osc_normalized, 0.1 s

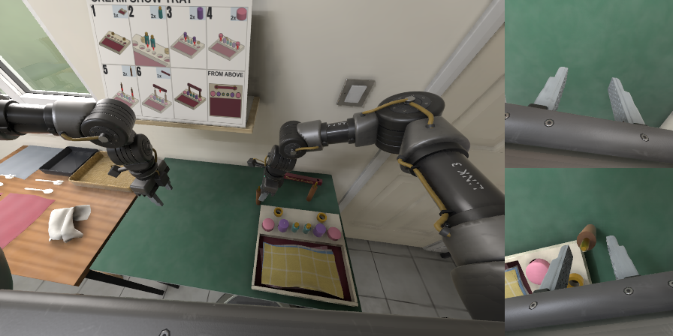R 503 -19 873, 2 24 -97, 99 -10 0, 47. L 425 322 952, 0 0 -100, 99 -10 0, 55. Base. Head 3 49. Camera 129 4 1444, 66 3 -75, 5 -100 0

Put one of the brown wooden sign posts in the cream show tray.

[0.000, 0.007, -0.004, 0.000, 0.000, 0.000, 0.15, 0.000, 0.000, 0.000, 0.000, 0.000, 0.000, 0.00, 0.000, 0.000, 0.000, 0.000, 0.000]
